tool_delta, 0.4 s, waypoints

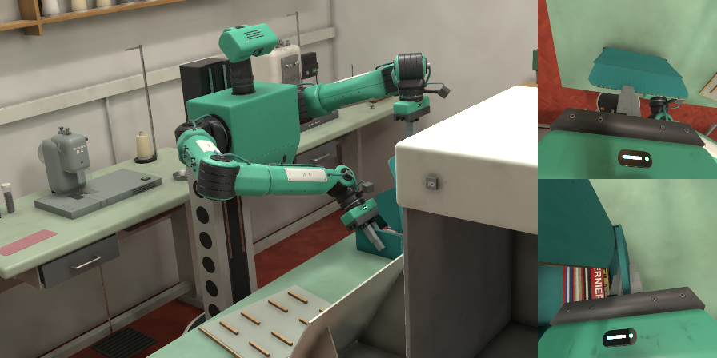R 237 815 1761, 48 77 -43, -67 1 -74, 9. L 344 564 1855, 1 100 -2, -67 -1 -74, 0. Base. Camera 1650, -3 32 95, 100 8 0

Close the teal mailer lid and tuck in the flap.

R492500512499500501491 L483500564500499500500 B500500500
